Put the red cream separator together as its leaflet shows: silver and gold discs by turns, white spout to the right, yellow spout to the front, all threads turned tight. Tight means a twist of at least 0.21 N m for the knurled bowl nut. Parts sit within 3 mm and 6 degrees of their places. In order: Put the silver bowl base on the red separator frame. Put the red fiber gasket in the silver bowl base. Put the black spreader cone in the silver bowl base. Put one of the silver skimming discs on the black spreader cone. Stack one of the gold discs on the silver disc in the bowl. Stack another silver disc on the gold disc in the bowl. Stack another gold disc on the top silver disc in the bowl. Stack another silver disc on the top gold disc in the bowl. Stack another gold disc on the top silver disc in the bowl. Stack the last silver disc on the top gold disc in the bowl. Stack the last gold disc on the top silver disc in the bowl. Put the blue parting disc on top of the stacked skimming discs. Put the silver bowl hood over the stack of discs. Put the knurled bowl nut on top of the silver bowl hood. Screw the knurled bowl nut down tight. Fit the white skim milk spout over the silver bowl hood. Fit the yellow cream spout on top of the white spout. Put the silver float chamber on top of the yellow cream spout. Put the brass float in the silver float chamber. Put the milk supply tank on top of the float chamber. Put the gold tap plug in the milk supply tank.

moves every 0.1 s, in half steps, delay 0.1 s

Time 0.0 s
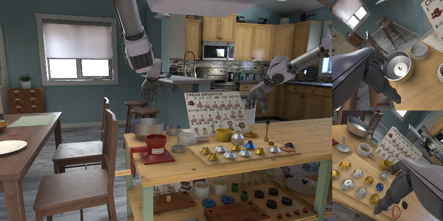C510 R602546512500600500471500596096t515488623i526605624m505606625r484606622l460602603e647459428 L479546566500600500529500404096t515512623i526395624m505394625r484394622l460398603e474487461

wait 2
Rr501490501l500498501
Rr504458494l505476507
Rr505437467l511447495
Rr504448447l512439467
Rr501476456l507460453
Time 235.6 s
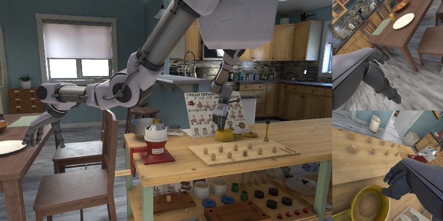C510 R580586575505599509453510412017t515530625i522562626m505563625r489540566l473538560e582473543 L387570456500600500597500477096t515512623i526395624m505394625r484394622l460398603e475511400

hold
hold
hold
R500510502
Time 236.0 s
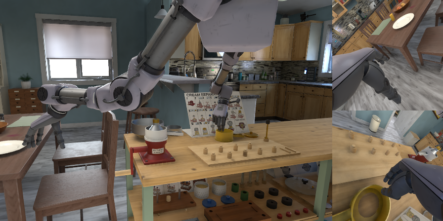C510 R580586575505599510453511412017t515530625i522562626m505563625r489540566l473538560e582473544 L387571457500600500597500477096t515512623i526395624m505394625r484394622l460398603e475512400

R500522502
R502538502 L500500498
R502548500500500498500
R500536498
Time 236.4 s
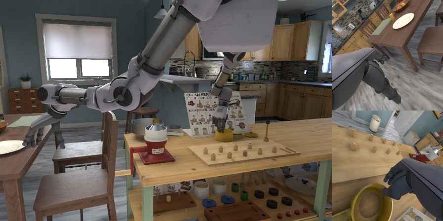C510 R581590576505599509453510412017t515530625i522562626m505563625r489540566l473538560e582480541 L387571457500600500597500477096t515512623i526395624m505394625r484394622l460398603e475512400

R498514498
R500500502500500500500
Rt500503500i500497500m500498500
Rt500506500i499494500m500495500
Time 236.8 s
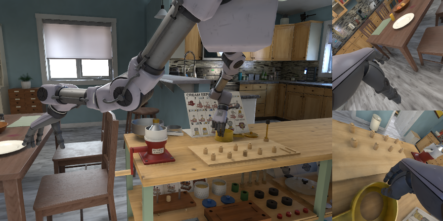C510 R580594575505599509453510412017t515530625i522562626m505563625r489540566l473538560e580487539 L387571457500600500597500477096t515512623i526395624m505394625r484394622l460398603e475512400

Rt500506500i499493500
Rt500506500i499493500m500495500
Rt500506500i499493499m500495500
Rt500505500m500495500
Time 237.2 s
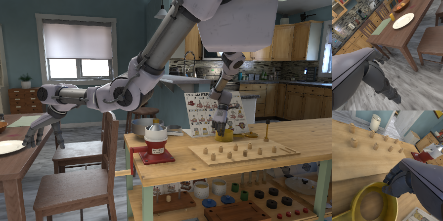C510 R580594575505599509453510412006t515537625i521556626m505558625r489540566l473538560e580487539 L387571456500600500597500477096t515512623i526395624m505394625r484394622l460398603e475512400

Rt500505500m500495500
Rt500508498i500496499m500498499
Rt502520492i499489496m500493496r500500498l500500498
Rt504531484i499483492m500488492r500500497
Rt505532482i498480490m500486491l500500497
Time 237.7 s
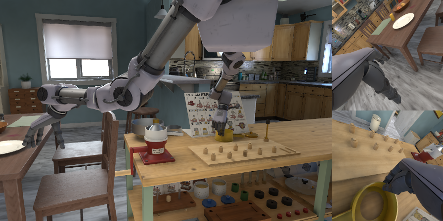C510 R580594575505599509453510412000t515541625i521553626m505553625r489540566l473538559e580487539 L387571456500600500597500477096t515512623i526395624m505394625r484394622l460398603e475512400

R500498502t505532483m500486492r500500497
R500488502502500500500i498480491r500500497l500500498
R500478502l500500498
R502468500504500498500r500500497l500500498
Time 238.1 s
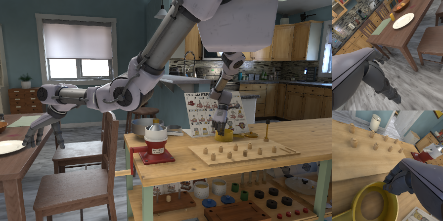C510 R580594575505599509453510412000t514542624i521552626m505552624r489540562l473538556e580485540 L387571456500600500597500477096t515512623i526395624m505394625r484394622l460398603e475512400

R494464499
R462472489500498498500t506533483m500487493r500501497l500501498
R425484479498494500500
R393498469498492502500
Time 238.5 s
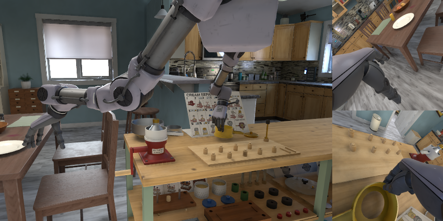C510 R578587575506599511453513412000t514542624i521552626m505552624r489540558l473538554e581473544 L387571457500600500597500477096t515512623i526395624m505394625r484394622l460398603e475512400

R383502466498490502500r500501499l500501498
R379502465496490500500
R376498463496488500500
R376494461498488502500m500488493r500501499l500501499
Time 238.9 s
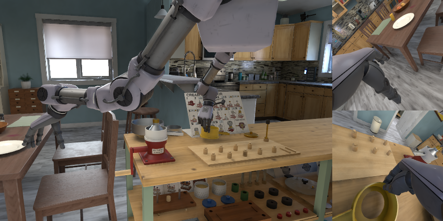C510 R558587569505599510459511410000t514542624i521552626m505552624r488541557l472539552e576470547 L387571456500600500597500477096t515512623i526395624m505394625r484394622l460398603e475512400

R380486461498488502500
R378478461498488502500
R378470461496486502500
R386464460496486502500
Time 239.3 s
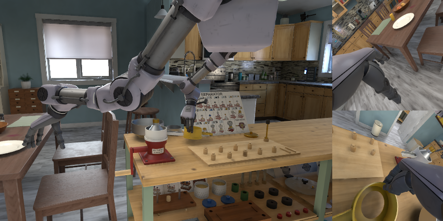C510 R533585561504600508466508406000t514542624i521552626m505552624r488542556l472540551e574474547 L387571456500600500597500477096t515512623i526395624m505394625r484394622l460398603e475512400

R388456460496484502500
R392444459498484502500
R398436460498484500500
R404424460496484500500
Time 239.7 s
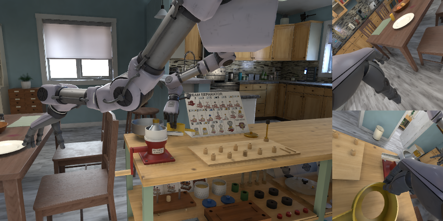C510 R506576552502600505478505403000t514542624i521552626m505552624r488543556l472540551e569484545 L387571456500600500597500477096t515512623i526395624m505394625r484394622l460398603e475512400

R412418461496484500500
R423408463496482500500
R431402464496482500500
R439392465496484500500
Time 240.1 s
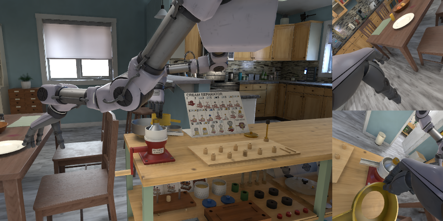C510 R488559544501600503490503401000t514542624i521552626m505552624r488543556l472540551e561490544 L387571456500600500597500477096t515512623i526395624m505394625r484394622l460398603e475512400

R452394470496484500500t507533483i498480490m500488494
R469410478496486500500
R482436484498490500500
R493468491
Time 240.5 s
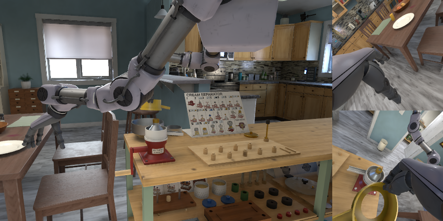C510 R478538537500600500502500400000t515541624i521551626m505551624r488543556l472540551e552490546 L387571456500600500597500477096t515512623i526395624m505394625r484394622l460398603e475512400

hold
hold
hold
B497503500
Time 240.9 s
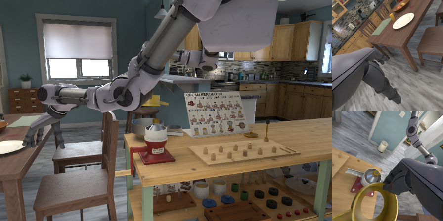C510 R477534536500600500503500400000t515541624i521551626m505551624r488543556l472540551e551489546 L387571456500600500597500477096t515512623i526395624m505394625r484394622l460398603e475512400

B488511500
B479520499
B475524499
B480520499
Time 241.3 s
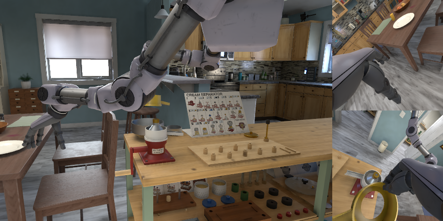C510 R480533532500600500503500400000t515541624i521551626m505551624r488543556l472540551e554489541 L390570452500600500597500477096t515512623i526395624m505394625r484394622l460398603e478512395

hold
hold
hold
Rt507534482i498480490m500490494
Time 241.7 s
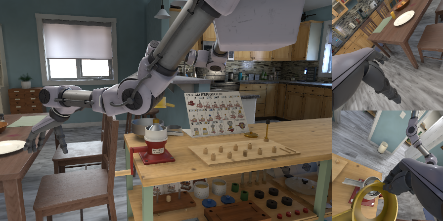C510 R484534525500600500503500400000t515541624i521551626m505551624r488543556l472540551e558489535 L394571446500600500597500477096t515512623i526395624m505394625r484394622l460398603e482513389

hold
hold
R490502497502514500500
R477506495502530500500
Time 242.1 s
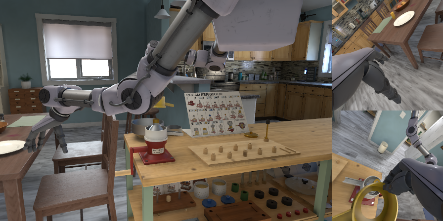C510 R484534526500600500503500400000t515541624i521551626m505551624r488543556l472540551e558489535 L394571446500600500597500477096t515512623i526395624m505394625r484394622l460398603e482512389

R465510490502552500500
R458512487504570500500
R458512487506580499500
R462510489506582499500
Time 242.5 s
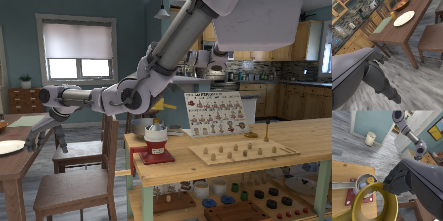C510 R477536524501600501469502405000t515541624i521551626m505551624r488543556l472540551e560489535 L394571446500600500597500477096t515512623i526395624m505394625r484394622l460398603e482512389

R464508488504584500500
R470506490504582500500
R476506489504582500500
R483506490504582498500
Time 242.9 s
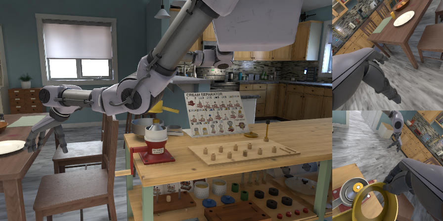C510 R470538522505600503422506438000t515541624i521551626m505551624r488543556l472540551e567487535 L394571446500600500597500477096t515512623i526395624m505394625r484394622l460398603e482512389

R489504491504584498500
R495500495501582496500
R508498497501582496500
R516496500501582494500
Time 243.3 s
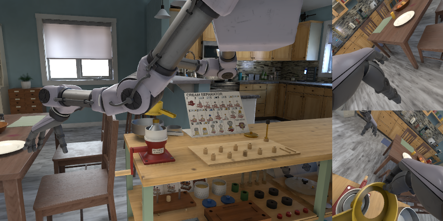C510 R468539520508600500401508490000t515541624i521551626m505551624r488543556l472540551e569500526 L394571446500600500597500477096t515512623i526395624m505394625r484394622l460398603e482512389

R528498500501576494500
R531504502499564494500
R525528505501538496500
R510548503502516498500
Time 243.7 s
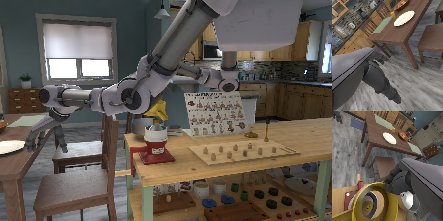C510 R472539520510599494409512541000t515541624i521551626m505551624r488543556l472540551e568514514 L394571446500600500597500477096t515512623i526395624m505394625r484394622l460398603e482512389

R504550500t508534482i498479489m500491495
R502538500500500498500
R500520502
hold
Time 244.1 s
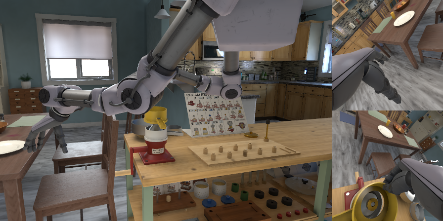C510 R474548520511599494413512547000t515541624i521551626m505551624r488543556l472540551e569520505 L394571446500600500597500477096t515512623i526395624m505394625r484394622l460398603e482512389

hold
hold
hold
hold
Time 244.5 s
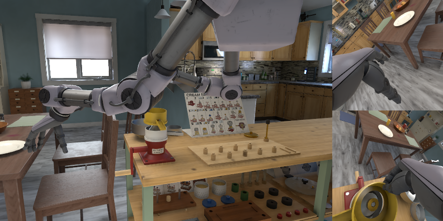C510 R474549520511599494413512547000t515541624i521551626m505551624r488543556l472540551e569521504 L394571446500600500597500477096t515512623i526395624m505394625r484394622l460398603e482512389

R500502502494498497500
R500510502487498494500
R500522504489498493500
R500536500
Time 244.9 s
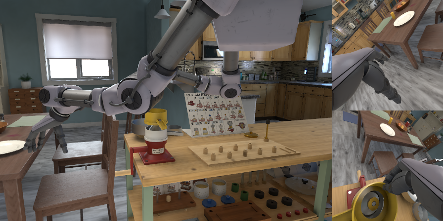C510 R474550521514598489412517545000t515541624i521551626m505551624r488543556l472540551e568519507 L394571446500600500597500477096t515512623i526395624m505394625r484394622l460398603e482512389

R500542498
R500538498
R500524502
hold
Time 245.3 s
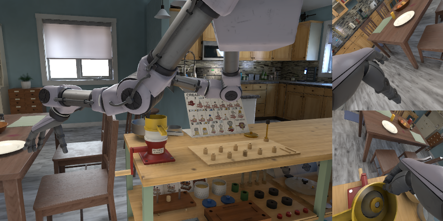C510 R474558520515598488412518545000t515541624i521551626m505551624r488543556l472540551e568522503 L394571446500600500597500477096t515512623i526395624m505394625r484394622l460398603e482512389

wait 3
Rt505526488i499483492m500494497
Rt502509497i500494498m500498499
R500500500500500500500t500499500i500501500m500501500
hold
Ri500501500m500501500
Rt500500499m500501500
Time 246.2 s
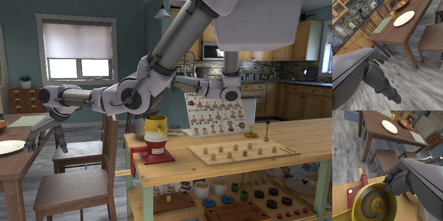C510 R474558521514598488412518545000t515539625i521553626m505553624r488543556l472540551e568522502 L394571446500600500597500477096t515512623i526395624m505394625r484394622l460398603e482512389

Rt500498500i500503500m500503500
Rt500494499i501510500m500507500r500499503l500499502
Rt500492500i501511499m500509501r500498506l500499504
Rt500494500i501506500m500506501r500497507l500499504
Rt500497500r500499506l500499505
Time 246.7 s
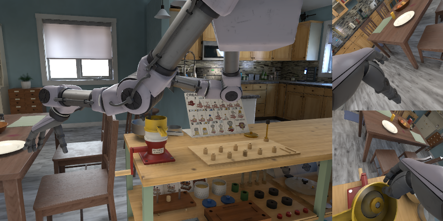C510 R474558521514598488412518545014t515533624i522563625m505561625r488541560l472539554e568522502 L394571446500600500597500477096t515512623i526395624m505394625r484394622l460398603e482512389

Ri500499500r500500504l500499504
Rr500500503l500499504
Rl500499502
Rr500500501
hold
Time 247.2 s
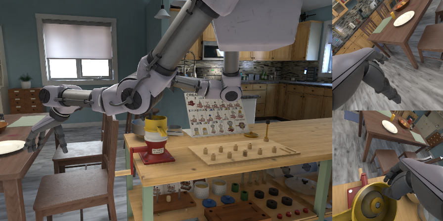C510 R474558521514598488412518545016t515531624i522562625m505562625r489540566l473538559e568522502 L394571446500600500597500477096t515512623i526395624m505394625r484394622l460398603e482512389

hold
R500472500
R502446504500502500500i500501500m500501500
R514448532500508502500
R530480561500516500500
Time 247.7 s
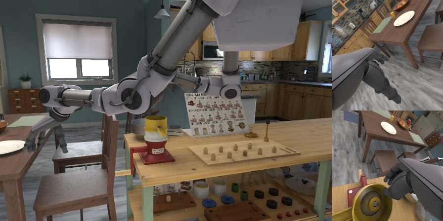C510 R474551521514598488413518546016t515531624i522563625m505562625r489540566l473538559e568520506 L394571446500600500597500477096t515512623i526395624m505394625r484394622l460398603e482512389

R541510588500522500500
R544532597498526500500
R547544601498528500500
R549550601500528500500
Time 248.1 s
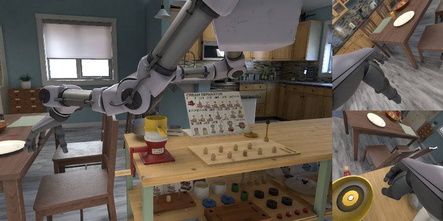C510 R483554539512598486421518559017t515531624i522563625m505563625r489540566l473538559e578497526 L394571446500600500597500477096t515512623i526395624m505394625r484394622l460398603e482512389

R547556599500528502500
R544558593500526502500
R533550570502520500500
R522540546502512500500
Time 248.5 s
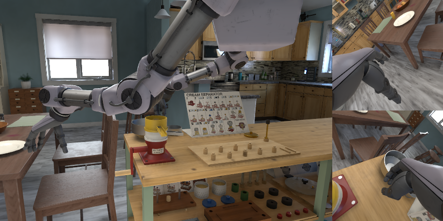C510 R491564556509598483432518571017t515531624i522563625m505563625r489540566l473538559e581486531 L394571446500600500597500477096t515512623i526395624m505394625r484394622l460398603e482512389

R510524519502506500500
hold
hold
hold
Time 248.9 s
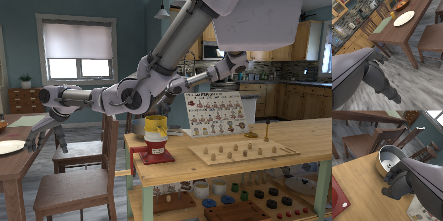C510 R494570563508598484437518576017t515531624i522563625m505563625r489540566l473538559e581491528 L394571446500600500597500477096t515512623i526395624m505394625r484394622l460398603e482512389

B502496500
B508486500
B517471501
B524460501
B525457501
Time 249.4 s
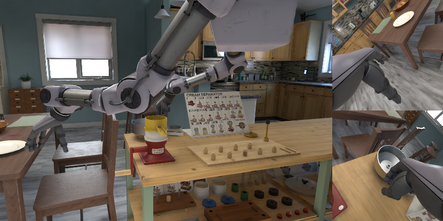C510 R492570567508598484437518576017t515531624i522563625m505563625r489540566l473538559e579492534 L392571451500600500597500477096t515512623i526395624m505394625r484394622l460398603e480513395

B522462500
B515473500
B507488500
hold
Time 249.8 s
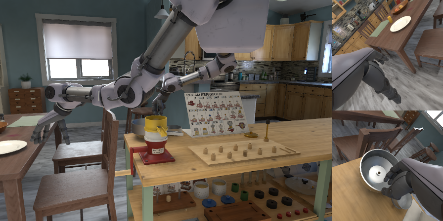C510 R486569586508598484437518575017t515531624i522563625m505563625r489540566l473538559e574492551 L387571470500600500597500477096t515512623i526395624m505394625r484394622l460398603e475512412

hold
hold
hold
hold
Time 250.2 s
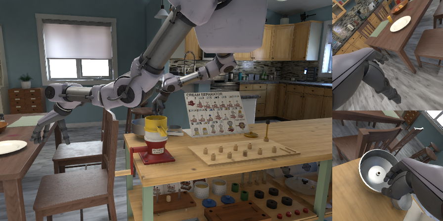C510 R486570586508598484437518575017t515531624i522563625m505563625r489540566l473538559e574492552 L387571469500600500597500477096t515512623i526395624m505394625r484394622l460398603e475512413

hold
hold
R502500504
R510504519502506502500
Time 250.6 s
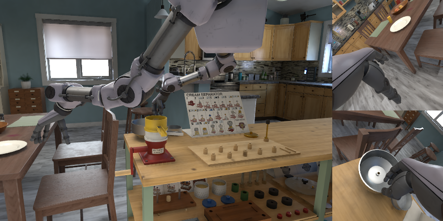C510 R486570586508598484437518575017t515531624i522563625m505563625r489540566l473538559e574492552 L387571469500600500597500477096t515512623i526395624m505394625r484394622l460398603e475512413

R519512542504512501500
R534522574508520503500
R544528597513526504500
R554536606513530504500
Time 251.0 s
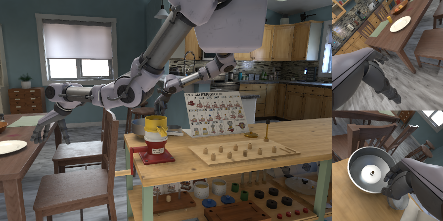C510 R490572594506599486443515581017t515531624i522563625m505563625r489540566l473538559e574491552 L387571469500600500597500477096t515512623i526395624m505394625r484394622l460398603e475512413

R554542610515530504500
R550548607515530504500
R549552601514528502500
R538548576512522500500
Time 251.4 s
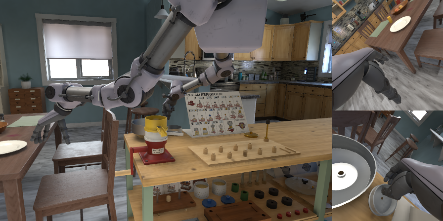C510 R501580616501600494460506592017t515531624i522563625m505563625r489540566l473538559e569499548 L387571469500600500597500477096t515512623i526395624m505394625r484394622l460398603e475512413

R525540551508514501500
R511524525506508499500
hold
R500502500
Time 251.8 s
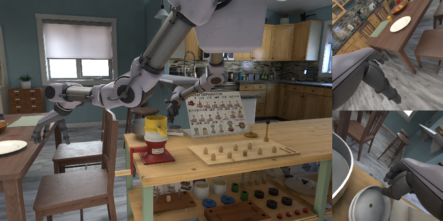C510 R507588628500600499471501596017t515531624i522563625m505563625r489540566l473538559e560507545 L387571469500600500597500477096t515512623i526395624m505394625r484394622l460398603e475512413

hold
R498502500
R500510502
R502520502
